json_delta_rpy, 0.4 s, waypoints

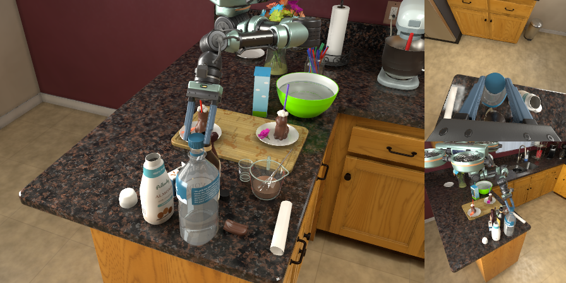R 489 -295 341, 48 -39 -79, -64 -77 0, 43. Camera 1292 -584 921, -76 31 -57, 38 92 0

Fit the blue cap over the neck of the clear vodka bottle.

{"arm": {"position": {"x": 0.1, "y": 0.4, "z": -6.2}, "grip": 0.47}}
